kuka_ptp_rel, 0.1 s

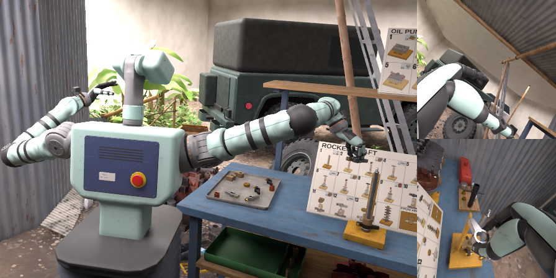R joints 68 126 -71 89 -141 111 -86, 258 -743 275, 24 -27 -93, -78 -62 -2, 11, tips 13 22 104, 13 55 105, 6 37 53. L joints 24 65 12 119 108 -19 62, 482 253 430, 22 -97 15, -89 -26 -37, 81, tips 13 10 103, 18 -89 104, 3 -89 105. Torso joints 240. Base. Camera -983 -384 633, 96 13 -26, 15 -99 5

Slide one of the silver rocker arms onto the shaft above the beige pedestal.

R: PTP_REL {A1 -1.20, A2 -0.44, A3 0.22, A4 -3.83, A5 -0.22, A6 0.97, A7 -0.80}
R: GRIP(0.0)
